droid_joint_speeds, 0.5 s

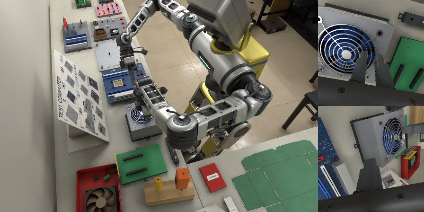R joints 75 84 -92 120 -57 51 -157, 349 -218 144, 7 70 -71, 7 70 71, 0. L joints 99 11 -107 104 94 -74 86, 358 -14 123, 1 1 -100, 10 99 1, 16. Torso joints 420. Base. Camera 536 562 996, -23 -56 -80, -92 39 -1

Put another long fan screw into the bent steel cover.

[0.00, 0.00, 0.00, 0.00, 0.00, 0.00, 0.00, 1.00, 0.02, 0.60, -0.25, 0.74, -0.34, 0.15, 0.18, 0.86, 0.001, 0.000, 0.000, 0.000]
